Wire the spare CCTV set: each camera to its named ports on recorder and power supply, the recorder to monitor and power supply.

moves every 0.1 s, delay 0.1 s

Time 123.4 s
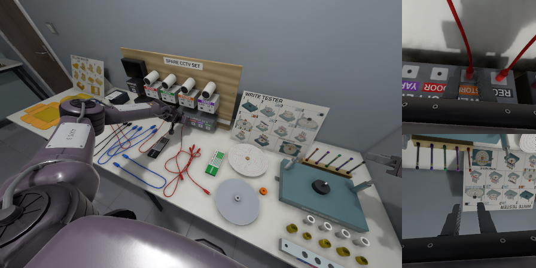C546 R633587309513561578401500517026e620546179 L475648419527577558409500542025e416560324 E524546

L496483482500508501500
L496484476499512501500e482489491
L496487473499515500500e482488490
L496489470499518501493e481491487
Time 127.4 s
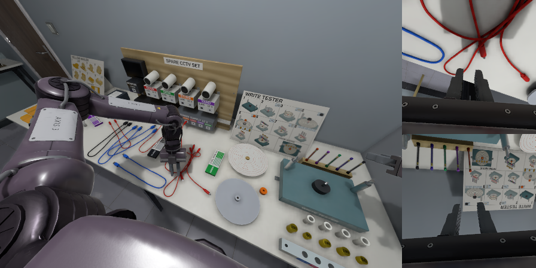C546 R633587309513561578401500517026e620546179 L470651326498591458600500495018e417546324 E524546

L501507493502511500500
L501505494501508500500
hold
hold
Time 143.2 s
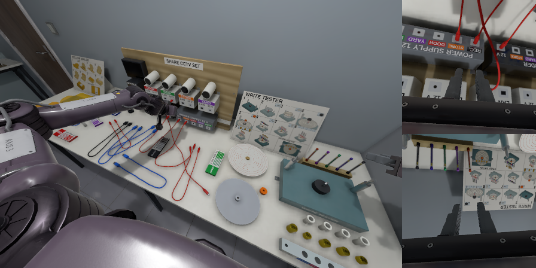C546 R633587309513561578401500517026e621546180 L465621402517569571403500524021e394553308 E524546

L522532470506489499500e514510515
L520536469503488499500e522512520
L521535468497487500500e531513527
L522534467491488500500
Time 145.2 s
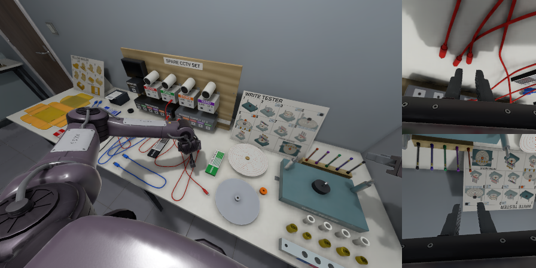C546 R633587309513561578401500517026e620546179 L484652373493579561401500489021e418567324 E524546

L497507512
L496510516501501500500e503498502
L497511517
L497513514
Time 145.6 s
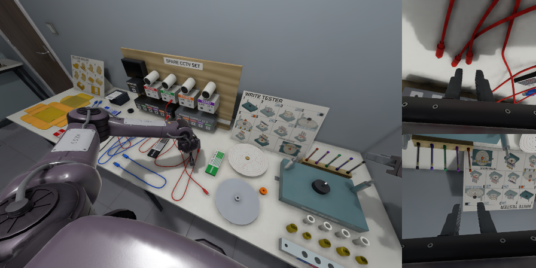C546 R633587309513561578401500517026e620546179 L483656378494578562400500491020e419567324 E524546

L497515508501500500500
L499511498
L500506490
L501502487
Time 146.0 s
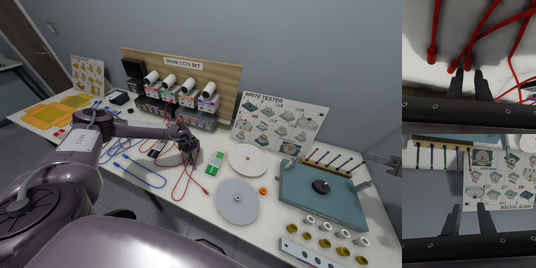C546 R633587309513561578401500517026e620546179 L483661381493578562400499490018e420568324 E524546

L500500488
L500499493
hold
hold
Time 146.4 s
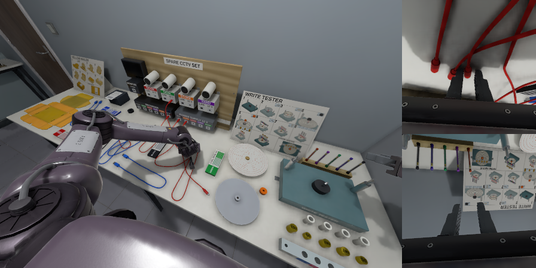C546 R633587309513561578401500517026e620546180 L483662377494578563400500491018e419569324 E524546

L499500499500500500482
hold
hold
hold
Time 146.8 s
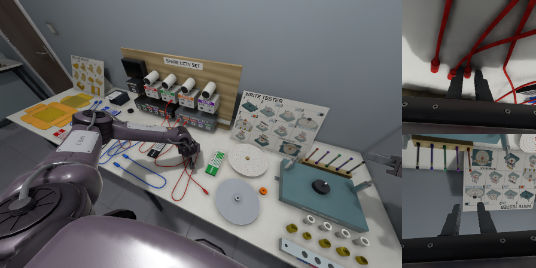C546 R633587309513561578401500517026e620546179 L483662377494578563400500491012e419569324 E524546

L499498500
L500491500
L500482501500502500500
L501474507500505500500
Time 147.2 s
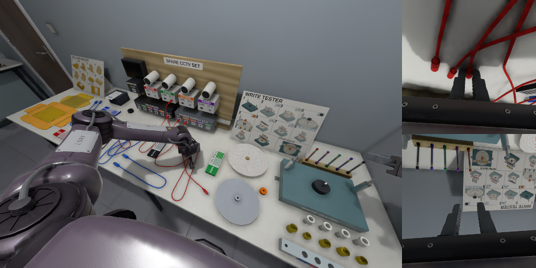C546 R633587309513561578401500517026e620546179 L484659377494578563400500491011e418568323 E524546

L503470514500509500500e491484499
L508472524500513499500e494481500
L512477532501516499500
L516484537501518500500
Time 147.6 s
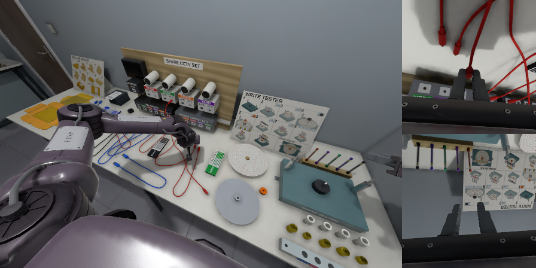C546 R633587309513561578401500517026e620546180 L486647385504578563400500507011e415561323 E524546

L518490538502518500500
L516500533502516499500
L513508526501514499500
L508510516500511500500
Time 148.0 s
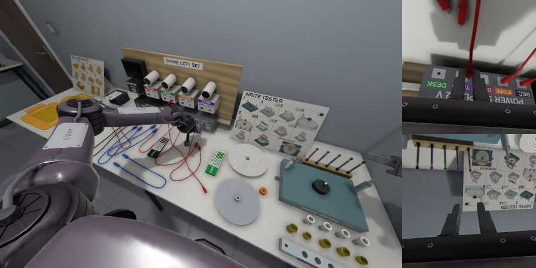C546 R633587309513561578401500517026e620546179 L493645399519577561405500530011e417561324 E524546

L504508509500508500500
hold
L500500500
hold
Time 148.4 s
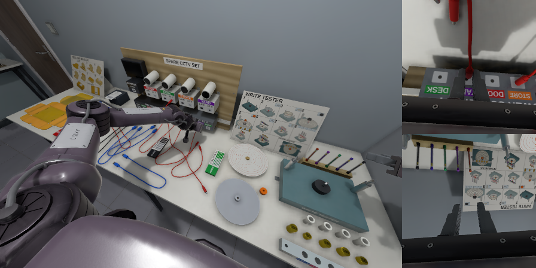C546 R633587309513561578401500517026e620546179 L496648405526577559409500541011e420562325 E524546

hold
L499500499
hold
L499500499
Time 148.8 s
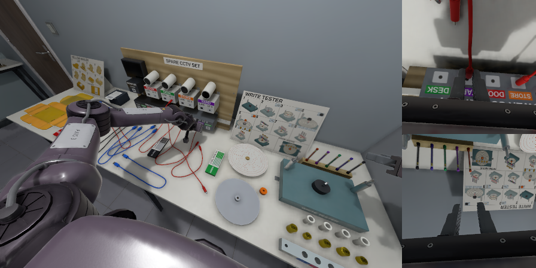C546 R633587309513561578401500517026e620546179 L496648405526577559409500541011e420562325 E524546

L499501498
hold
hold
hold
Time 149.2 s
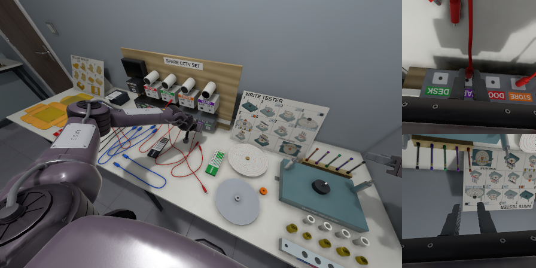C546 R633587309513561578401500517026e620546179 L496649405526577559409500541011e420562325 E524546

L500499501501500499500
L502499502502500499500e504498502
L502499504
L503499506
L503499507
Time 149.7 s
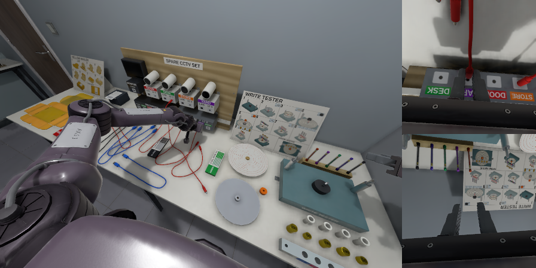C546 R633587309513561578401500517026e620546179 L497649406527575560409500541011e421562326 E524546

L503499507
L502498506501500500500
L503498508502500499500
L503497510502500498500
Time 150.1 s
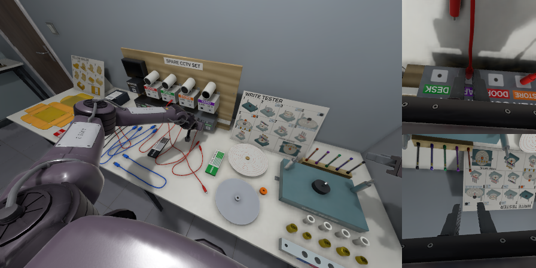C546 R633587309513561578401500517026e620546180 L498649409527576560409499541011e424563327 E524546

L504497512503500498500
L503497511
L503496511503499499500
hold
